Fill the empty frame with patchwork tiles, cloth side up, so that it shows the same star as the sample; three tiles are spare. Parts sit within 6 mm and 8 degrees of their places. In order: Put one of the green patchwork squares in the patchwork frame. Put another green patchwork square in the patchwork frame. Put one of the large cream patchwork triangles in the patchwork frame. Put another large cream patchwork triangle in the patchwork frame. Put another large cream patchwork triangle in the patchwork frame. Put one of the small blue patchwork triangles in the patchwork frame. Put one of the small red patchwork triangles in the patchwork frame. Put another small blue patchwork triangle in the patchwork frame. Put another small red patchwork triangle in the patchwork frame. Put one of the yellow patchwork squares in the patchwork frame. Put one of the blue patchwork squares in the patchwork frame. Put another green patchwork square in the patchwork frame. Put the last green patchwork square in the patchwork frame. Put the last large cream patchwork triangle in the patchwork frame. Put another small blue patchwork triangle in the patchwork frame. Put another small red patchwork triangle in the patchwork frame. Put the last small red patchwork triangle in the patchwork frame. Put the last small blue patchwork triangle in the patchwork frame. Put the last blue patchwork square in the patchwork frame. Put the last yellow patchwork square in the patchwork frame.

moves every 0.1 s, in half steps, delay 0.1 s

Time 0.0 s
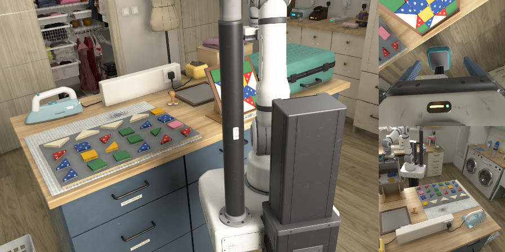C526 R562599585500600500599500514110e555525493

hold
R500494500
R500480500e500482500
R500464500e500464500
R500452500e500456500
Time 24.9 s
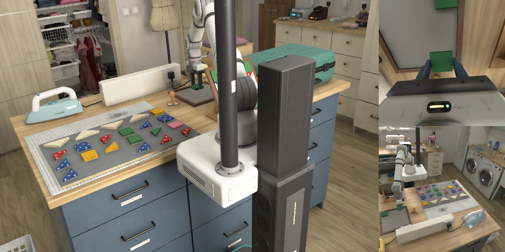C526 R501656674500600500555500416053e517547597

R497512490
R496522482
R493534476
R493540472
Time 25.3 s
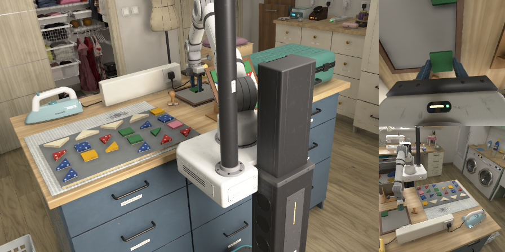C526 R500660671500600500555500416053e517547597

R493544476
R495540483
R496532492
R499520497
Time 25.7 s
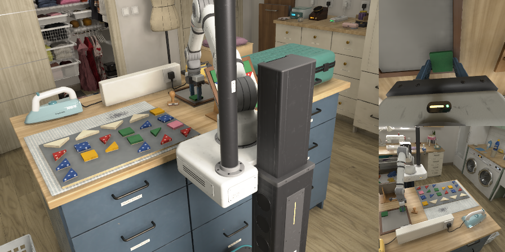C526 R499669667500600499555500416053e515549598

R499510496502500501500
R499504491502500501510
R498502493500500500509
hold
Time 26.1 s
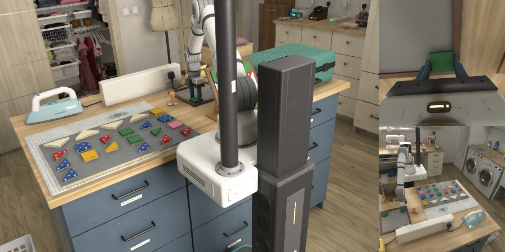C526 R499671666500600501555501416053e515549599

hold
hold
hold
hold
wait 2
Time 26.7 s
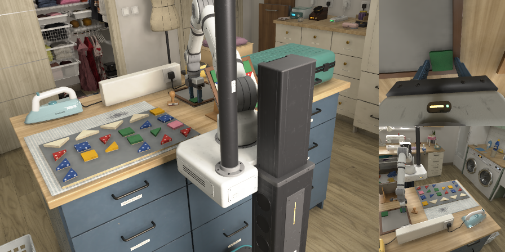C526 R498671666500600500555500416062e515549599

hold
R501486498
R499470496
R494454481
R483450458500498500506
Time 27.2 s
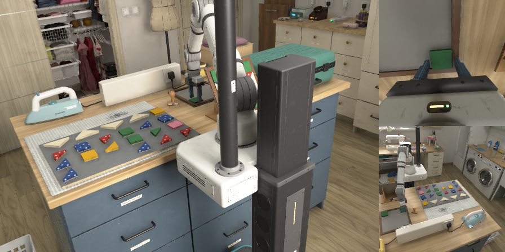C526 R498668665500600500555500416062e515547597

R461460429
R440474407500504500500
R419486406500512500500
R402494417500518500500
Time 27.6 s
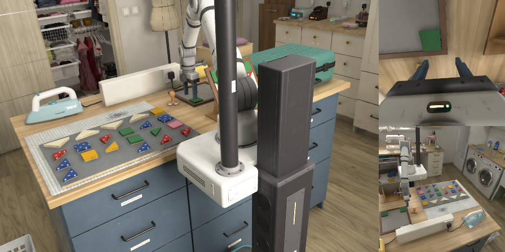C526 R490660651500600501554501416068e512537587

R392500428498524499500
R385500434498526499500
R384502438499524502500
R383502440499520502500
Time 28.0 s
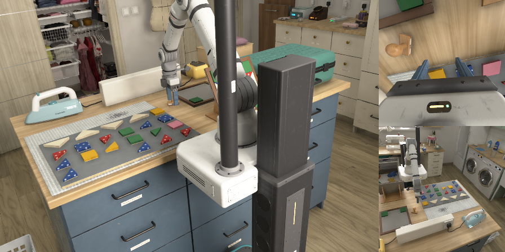C526 R468659635501600500540500408068e500534578

R383502442499514502500
R382502444
R382502444500498500500
R382502444500492500500
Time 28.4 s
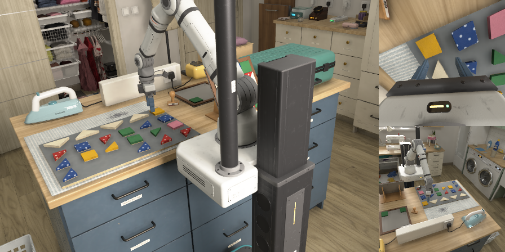C526 R442659622500600500530500405068e487536571

R383502442499486502500
R383502442499484502500
R382500444499484502500
R382502444500482500500
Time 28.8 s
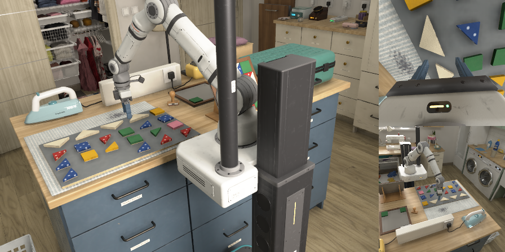C526 R416660609500600500538500408068e474542565

R383502442500480500500
R385500442499482502500
R391500447499482502500
R404500453499484502500
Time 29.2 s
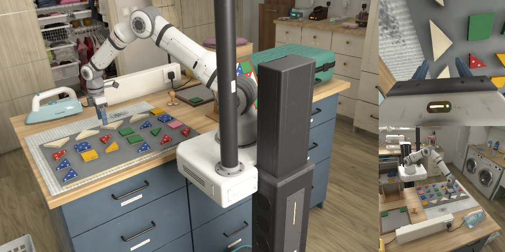C526 R391660596500600500550500414068e461552558

R429500467500488500500
R456500480500494500500
R480500491499498502500
hold
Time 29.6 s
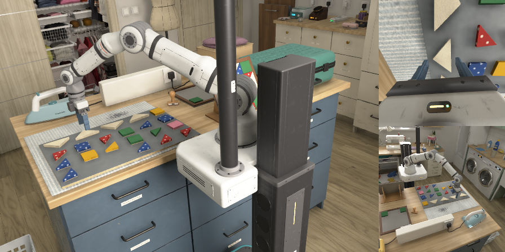C526 R375660588501600500558500419068e452562554

hold
hold
R504514501
R508530503
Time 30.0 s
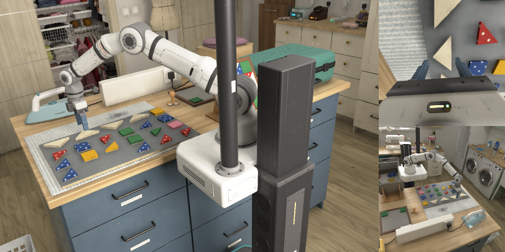C526 R374660588500600500558500419068e452562554

R506540502
R502536501500500500478
R500524500
R500508500
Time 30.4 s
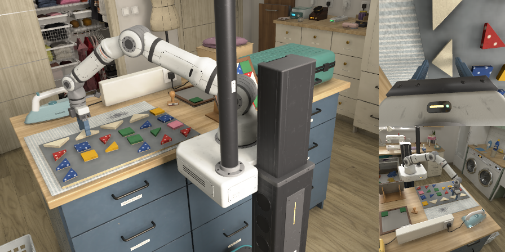C526 R375668588500600500558500419066e451565555

R500502500
hold
hold
hold
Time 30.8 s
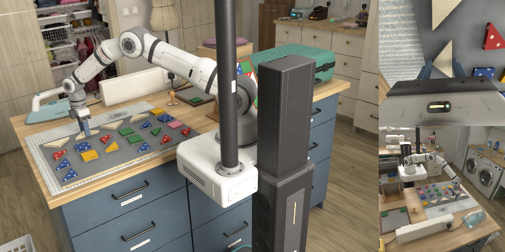C526 R375669588500600500558500419050e450566555

R500500500500500500496
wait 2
R500484500
R506468502
R528454516500502500500
R556450533500506500500
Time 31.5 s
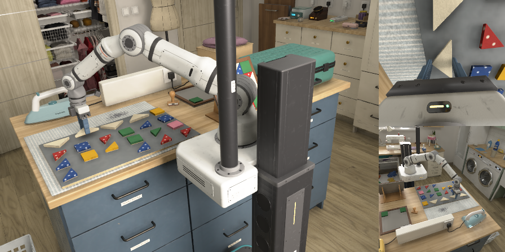C526 R376665589500600500558500419050e451564555

R586454550500508500500
R606464561500508500500
R615470566501506498500
R615474566499506497500
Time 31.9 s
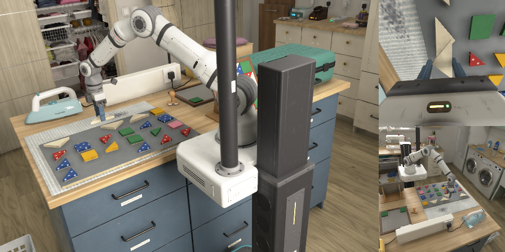C526 R392656598499600500554501416050e463550559

R615476566499508497500
R615478566501510498500
R617480567500510500500
R617482567500512500500
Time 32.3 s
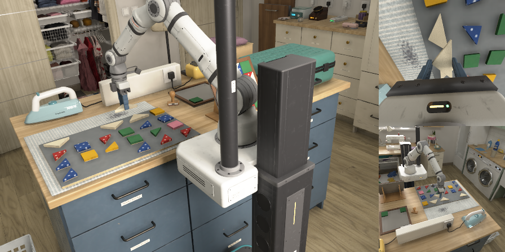C526 R420651615500600500548500412050e477539565

R615484566
R615484566
R615486566501494498500
R616490568501486498500
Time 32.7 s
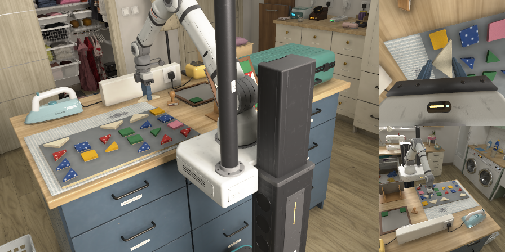C526 R445647630499600500545500411050e491533570

R614492568500482500500
R615494566500480500500
R615496566501484498500
R613498570501490498500
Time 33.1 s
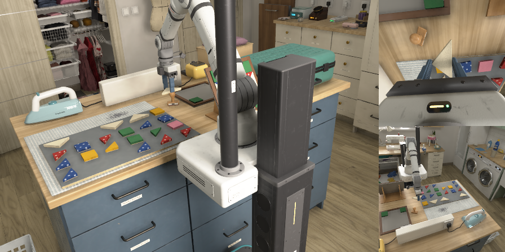C526 R471646645499600500556500417050e503532577

R610504573500494500500
R609512577500494500500
R602522585503492499500
R592530588503490499500
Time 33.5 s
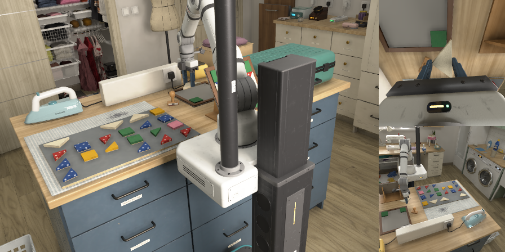C526 R495647661499600499561500421050e514535585

R579534587500498500500
R567534581500510500500
R549528560501516498500
R530518536503516499500
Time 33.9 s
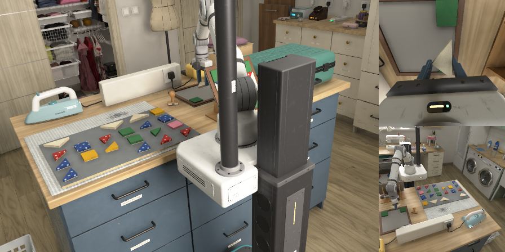C526 R511655679499600499559500419050e522547598

R511506517
hold
R500498500
hold
hold
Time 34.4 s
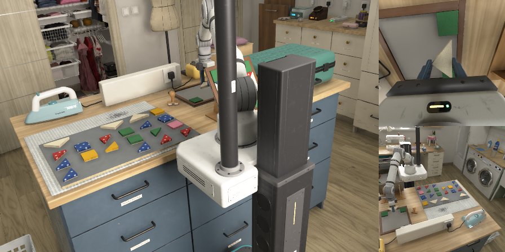C526 R514656682500600500555500416050e524551602

hold
R502512494
R507524487
R510534484
R512540485
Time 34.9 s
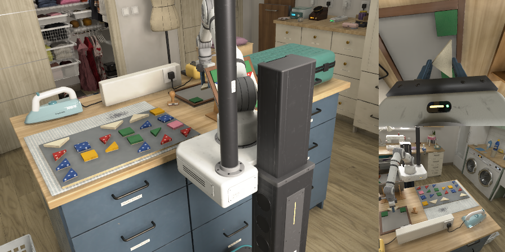C526 R514659681500600500555500416050e524552602

R509544486
R506540489
R503532492
R501522496
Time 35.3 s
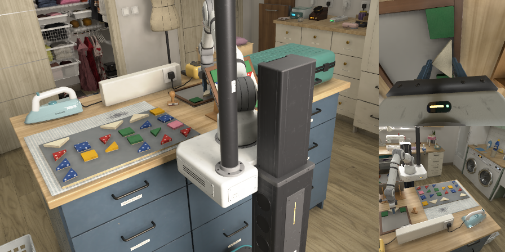C526 R516668678500600500555500416050e525554603

R503510499
R503504497498500499512
hold
R501500498500500500500
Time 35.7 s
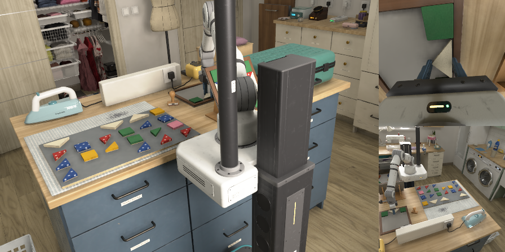C526 R517671678500600500555500416050e525555604

hold
hold
hold
hold
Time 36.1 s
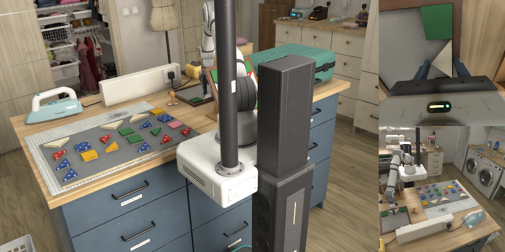C526 R517671678500600500555500416062e525555604

R500486500
R499470497
R490458486
R475456470500500500507
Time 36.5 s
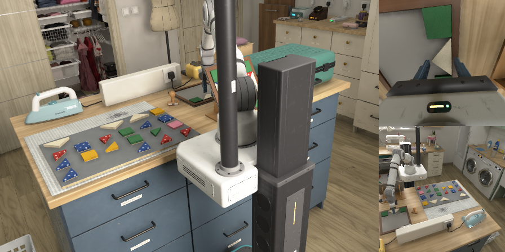C526 R517668677500600500555500416062e525553603

R450466442
R431478420
R417488409
R411492409
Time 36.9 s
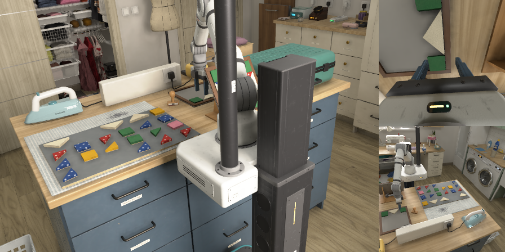C526 R505660663500600500555500416069e520543595

R405498414
R402500417
R401502420
R398502424
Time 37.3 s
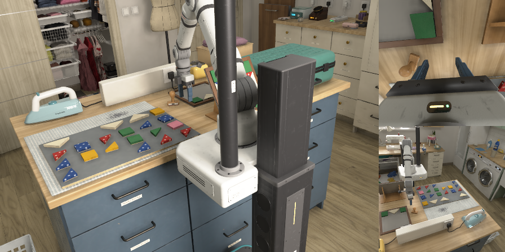C526 R484660645500600500555500416069e510536584

R394502429500502500500
R392502434
R391502436
R388500437
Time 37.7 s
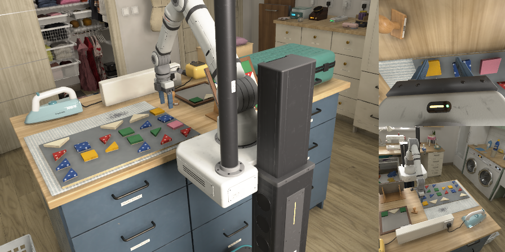C526 R463660631501600501554500416069e498534576

R388500437
R388500437499502502500
R388500439
R388502439
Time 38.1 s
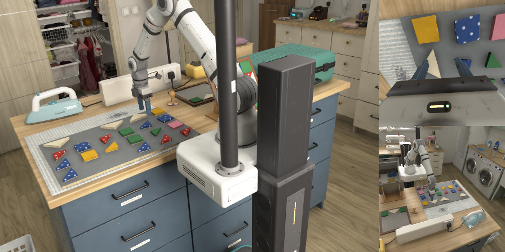C526 R436661615500600500553500415069e485536569

R388500439
R388500437
R388498437499502502500
R388500439
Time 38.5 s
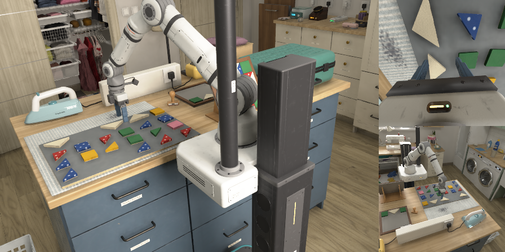C526 R412661601500600500553500415069e473541562

R388500439
R388500439
R388498439500502500500
R388498439
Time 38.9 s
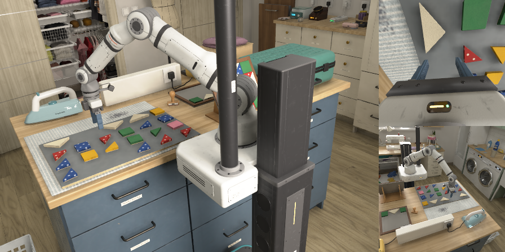C526 R387661588500600500552500415069e460551555

R388500439
R390500440
R397498443
R407498450499502502500
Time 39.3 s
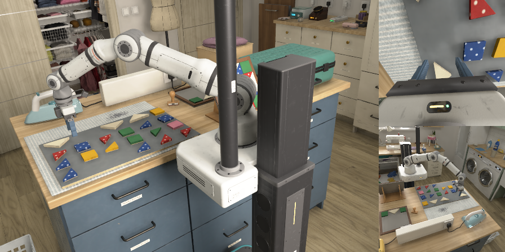C526 R363661574501600500552500414069e447567548

R432498463
R459498479
R482498491
hold
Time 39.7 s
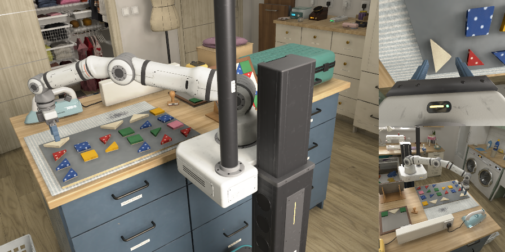C526 R351660568501600500551499414069e440586544

R499498502
hold
hold
R502516501
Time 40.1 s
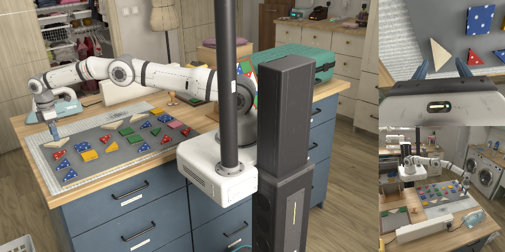C526 R350660567500600500551500414069e439587544

R504532499
R504540499
R502536501502500501478
R500524500
